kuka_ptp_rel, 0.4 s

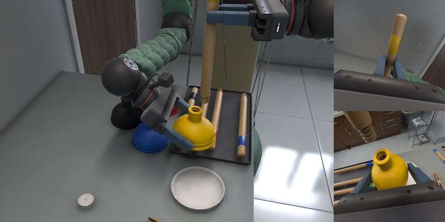R joints 25 -7 2 80 47 -101 100, 828 -13 141, -3 80 -59, 100 3 0, 97. L joints 33 25 -30 99 107 -49 123, 818 11 423, 19 -98 -1, -98 -19 0, 21. Torso joints 900. Camera 1382 83 632, -76 -22 -61, -27 96 0

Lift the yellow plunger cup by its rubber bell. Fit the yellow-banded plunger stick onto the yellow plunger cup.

R: PTP_REL {A1 -0.05, A2 -0.02, A3 -0.02, A4 0.13, A5 -0.04, A6 -0.01, A7 0.06}
R: GRIP(96.0)
L: PTP_REL {A1 -0.17, A2 -1.32, A3 -0.35, A4 -1.28, A5 -0.34, A6 0.77, A7 -0.96}
L: GRIP(0.0)
